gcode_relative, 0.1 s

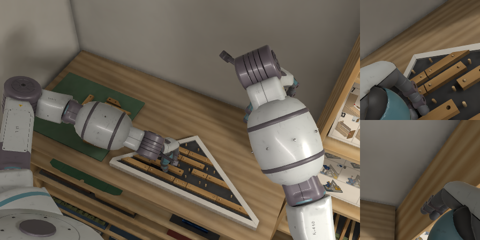R 716 60 568, 0 0 -100, 100 0 0, 119, tips 21 -14 152, 30 130 154, 6 130 155. L 589 332 54, -8 -5 -100, -90 -43 10, 19, tips 22 -38 154, 34 -76 155, 9 -77 155. Base. Camera 54 -342 1391, 41 48 -78, 78 -62 3

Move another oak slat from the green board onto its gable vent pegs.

T2 G91 G1 X-0.1 Y0.0 Z-1.9 A0.0 B0.0 C0.0 S4.0
